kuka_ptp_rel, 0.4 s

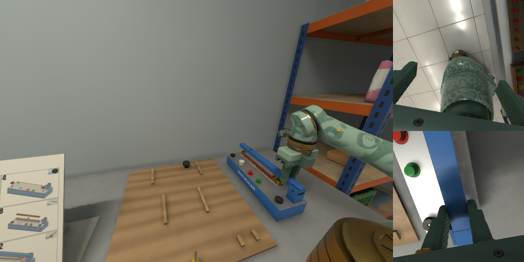R joints 114 126 -74 123 -134 136 158, 252 -554 111, 4 -3 -100, -51 -86 1, 26. L joints 56 97 -29 144 141 -114 117, 331 350 63, -7 -1 -100, 49 -87 -3, 110. Torso joints 153. Base. Head -46 20. Camera 222 -67 423, 65 -67 -35, -72 -70 0

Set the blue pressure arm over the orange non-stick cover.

R: PTP_REL {A1 0.23, A2 -0.09, A3 -1.85, A4 -0.13, A5 0.00, A6 -1.05, A7 0.61}
R: GRIP(40.5)
L: PTP_REL {A1 -0.05, A2 -0.12, A3 0.11, A4 0.00, A5 0.08, A6 -0.17, A7 0.18}
